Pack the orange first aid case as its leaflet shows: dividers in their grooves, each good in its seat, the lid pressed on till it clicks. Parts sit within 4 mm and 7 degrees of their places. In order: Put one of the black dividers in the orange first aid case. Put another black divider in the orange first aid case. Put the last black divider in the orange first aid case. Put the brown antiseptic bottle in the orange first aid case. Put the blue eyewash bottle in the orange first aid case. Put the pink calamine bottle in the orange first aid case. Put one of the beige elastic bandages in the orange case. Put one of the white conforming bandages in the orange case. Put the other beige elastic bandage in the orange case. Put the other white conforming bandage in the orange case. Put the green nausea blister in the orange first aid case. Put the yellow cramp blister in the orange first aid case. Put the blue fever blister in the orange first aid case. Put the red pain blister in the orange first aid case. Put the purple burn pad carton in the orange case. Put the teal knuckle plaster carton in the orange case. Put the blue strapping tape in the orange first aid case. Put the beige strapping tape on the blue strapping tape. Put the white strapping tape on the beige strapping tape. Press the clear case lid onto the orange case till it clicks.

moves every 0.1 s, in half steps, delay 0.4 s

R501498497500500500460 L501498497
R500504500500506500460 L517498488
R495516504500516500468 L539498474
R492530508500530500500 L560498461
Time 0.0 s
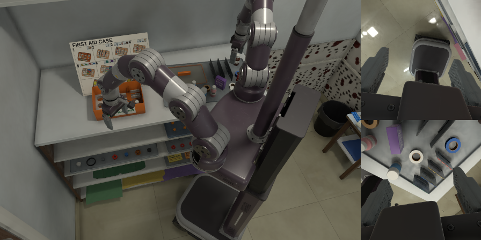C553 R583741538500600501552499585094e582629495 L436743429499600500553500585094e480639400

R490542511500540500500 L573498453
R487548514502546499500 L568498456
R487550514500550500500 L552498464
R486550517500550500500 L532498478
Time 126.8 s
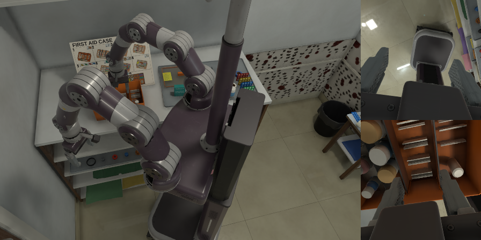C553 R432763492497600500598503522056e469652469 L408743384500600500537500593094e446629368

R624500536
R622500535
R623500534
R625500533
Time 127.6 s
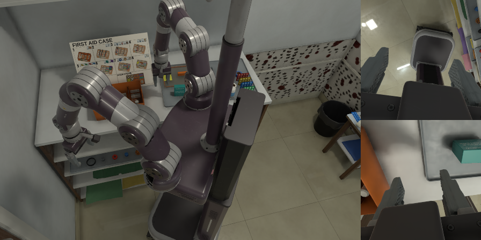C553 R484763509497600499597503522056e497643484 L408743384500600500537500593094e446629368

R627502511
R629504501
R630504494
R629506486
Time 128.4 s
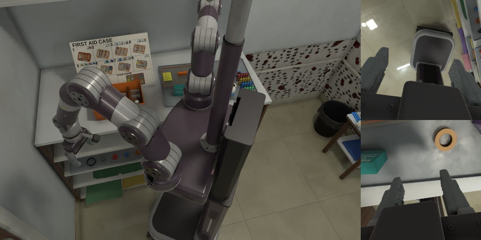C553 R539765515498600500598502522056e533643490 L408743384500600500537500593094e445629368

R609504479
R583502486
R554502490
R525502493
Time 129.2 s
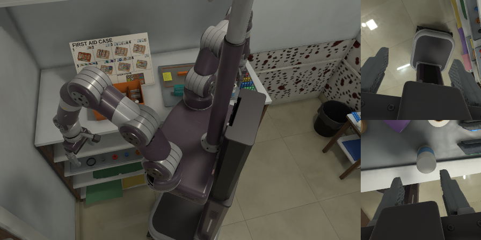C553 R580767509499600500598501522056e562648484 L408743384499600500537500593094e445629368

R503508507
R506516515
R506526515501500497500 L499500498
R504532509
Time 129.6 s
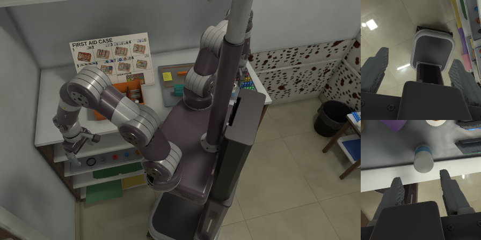C553 R581767509500600500598501522056e562648484 L408743384499600500537500593094e445629368

R502530504
R499528498
R499522498
R499514498
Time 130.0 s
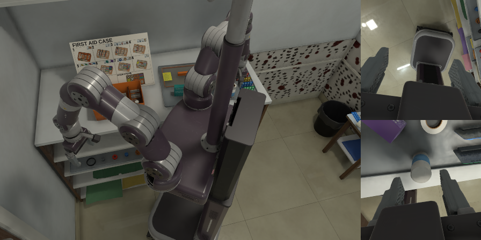C553 R583772512500600500598500522056e563652486 L408743384499600500537500593094e445629368

R499506498
hold
hold
R501498497500498500466
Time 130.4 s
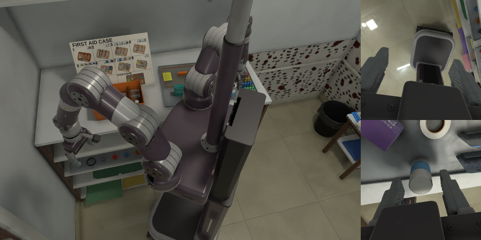C553 R583778512501600500598500522056e564657488 L408743384499600500537500593094e445629368

hold
hold
hold
hold
hold
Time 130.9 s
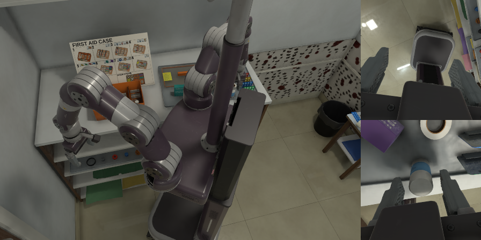C553 R583778512501600500597499523056e565658489 L408743384499600500537500593094e445629368

R499498498500500500491
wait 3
R499476498
R500450500
R499432498
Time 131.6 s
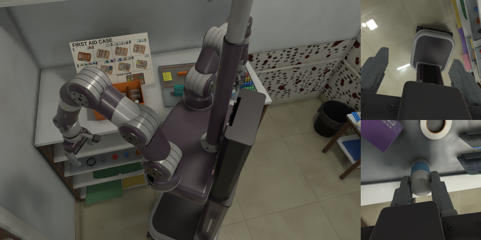C553 R583778512501600500597499523030e565658489 L408743384499600500537500593094e445629368

R499422498
R501420497
R497422497
R472434495
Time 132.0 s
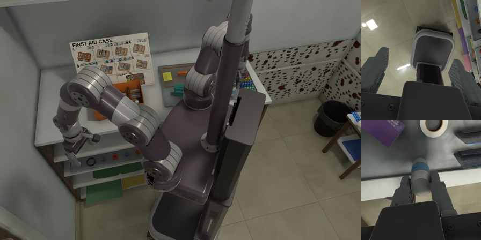C553 R583772512501600500597499523030e563654487 L408743384499600500537500593094e445629368

R441450490
R409470485
R385486480
R375496478
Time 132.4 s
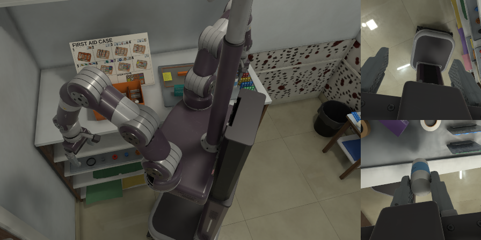C553 R582755512501600500597499523030e559642481 L408743384499600500537500593094e445629368

R373498478
R375498478
R377498477
R374500476
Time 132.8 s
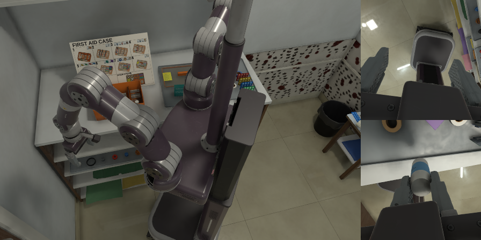C553 R561750509502600500597498523030e547633478 L408743384499600500537500593094e445629368

R374502476
R375502473
R378502474
R377502472
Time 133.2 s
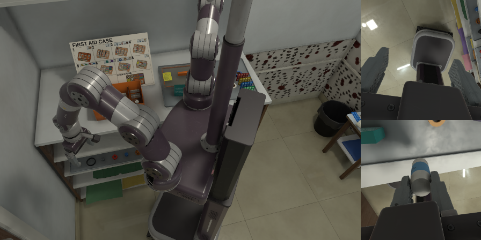C553 R534749505502600500597498523030e532630476 L408743384499600500537500593094e445629368

R377502472
R376504470
R377504468
R377504466
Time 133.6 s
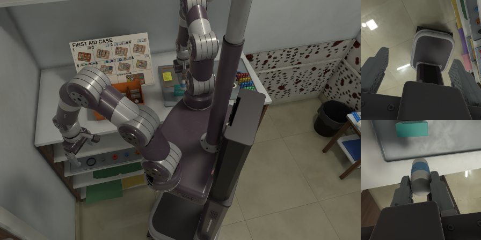C553 R508750500502600500597498523030e516629474 L408743384499600500537500593094e445629368

R378504465
R379504467499502503500
R379506467
R377506466
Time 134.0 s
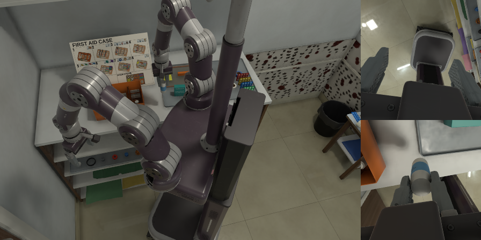C553 R481751494501600500597499523030e501631470 L408743384499600500537500593094e445629368

R377504468
R379504467
R381506466
R384506469
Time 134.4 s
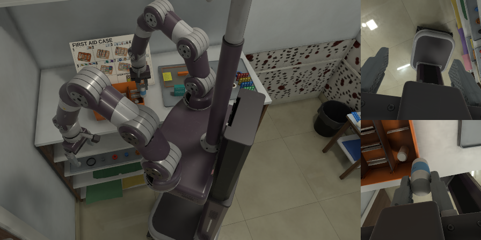C553 R458752488501600500598499522030e486635466 L408743384499600500537500593094e446629368

R397504473
R423502479
R450502485
R476500491
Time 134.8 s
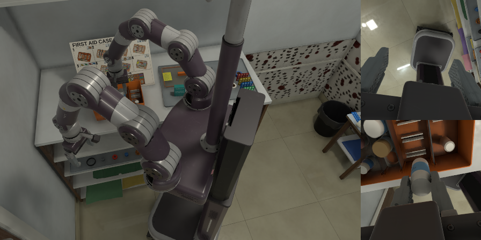C553 R429753480501600500598499522030e472643462 L408743384499600500537500593094e446629368

hold
hold
hold
hold
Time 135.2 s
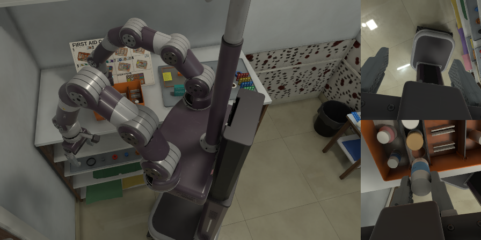C553 R414754476500600500598500522030e463651459 L408743384499600500537500593094e446629368

hold
R502510499502498499500
R504522500
R504538500
R504552498
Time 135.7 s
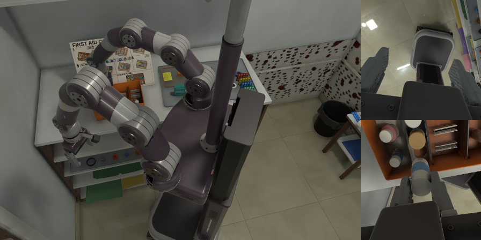C553 R413754476500600499598500522030e463651459 L408743384500600500537500593094e446629368

R502558499
R502558499
R504548498
R504534498
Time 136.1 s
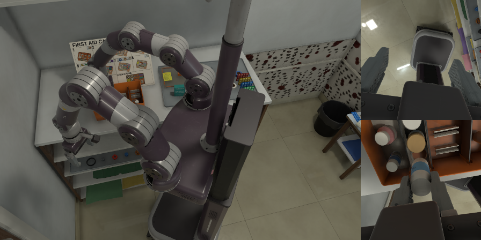C553 R414760476501600500597499523030e461655459 L408743384499600500537500593094e446629368

R502516499
hold
hold
hold
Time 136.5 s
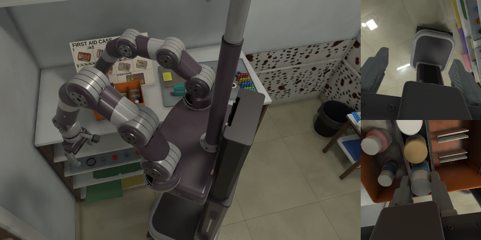C553 R414771476501600500597499523030e458663460 L408743384499600500537500593094e446629368

R502502499
R504508498
R504510498
R502510499
R502508499500502500500
R502510499
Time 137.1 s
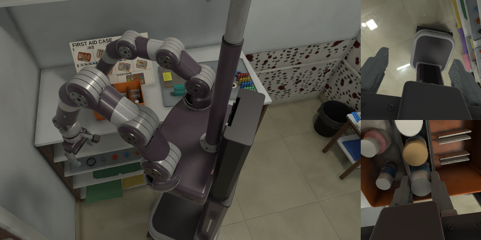C553 R414774476500600500597500523030e458665460 L408743384500600500537500593094e446629368

R502510499
R503506501
hold
hold
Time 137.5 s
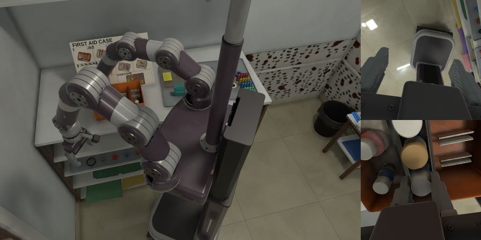C553 R414776476500600500597500523030e457667460 L408743384500600500537500593094e446629368

R502498499500500500510
hold
hold
hold
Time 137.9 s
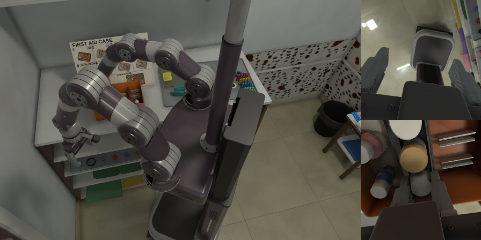C553 R414778476500600500598500522030e457669461 L408743384500600500537500593094e446629368

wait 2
R502484499
R502468499
R502454499
R506446499500498500510
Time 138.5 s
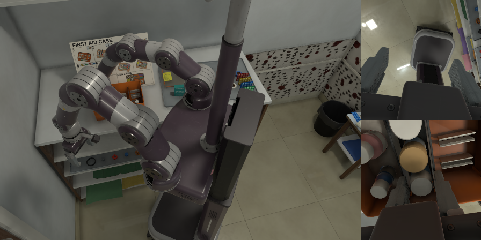C553 R414778476501600500598499522040e457669461 L408743384500600500537500593094e446629368

R527444508499494498500
R554450518499488498500
R584468529500480500500
R610484538500474500500
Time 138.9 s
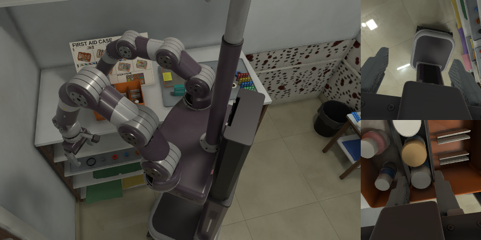C553 R414774476500600500598500522040e458664460 L408743384500600500537500593094e446629368

R622492541499472498500
R625494542499472498500
R623494543499472498500
R625492542499470498500
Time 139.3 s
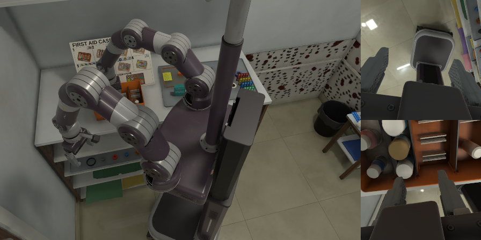C553 R424763480500600500595500531050e466652462 L408743384500600500537500593094e446629368

R624492540499470498500
R625494542501470497500
R622494541501472497500
R622494541501472497500
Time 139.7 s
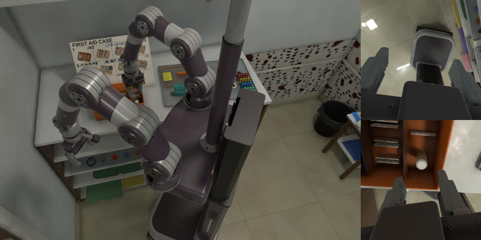C553 R450761489500600500587501550050e479644469 L408743384500600500537500593094e446629368

R620494542501470497500
R622494541501470497500
R623494538501468497500
R625496533499466498500
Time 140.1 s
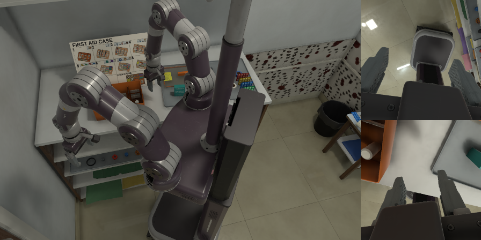C553 R476760499500600500574501568050e494639477 L408743384500600500537500593094e445629368

R628500525499470498500
R632502517501478497500
R631504507503480497500
R631506500501478497500
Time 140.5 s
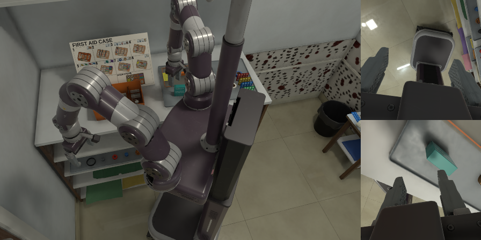C553 R502759508500600500556500583050e511637484 L408743384500600500537500593094e445629368

R629510497501476497500
R631512496501474497500
R631510496501472497500
R629510497501474497500
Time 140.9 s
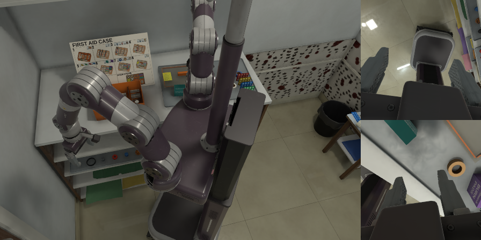C553 R530760512499600500540500592050e529638487 L408743384500600500537500593094e445629368

R629512497501474497500
R628512495499474498500
R630512494499474498500
R628512495501474497500
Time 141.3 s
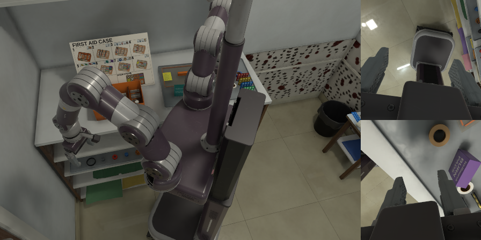C553 R558762512499600500521500598050e547641486 L408743384500600500537500593094e445629368

R622512495501476497500
R611510496501478497500
R583508495501484497500
R555504496501490497500
